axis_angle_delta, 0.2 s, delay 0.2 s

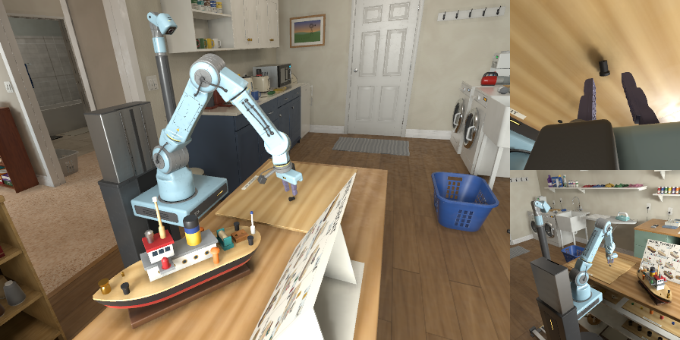R 524 90 898, 11 18 -98, 86 -51 1, 33. Base. Camera 840 -836 1390, -40 83 -39, 91 41 -6

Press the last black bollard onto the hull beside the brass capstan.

position: 0.0 0.0 -0.6; rotation: 0.96 -0.30 0.00 0.5
base: 0.0 0.0 0.0
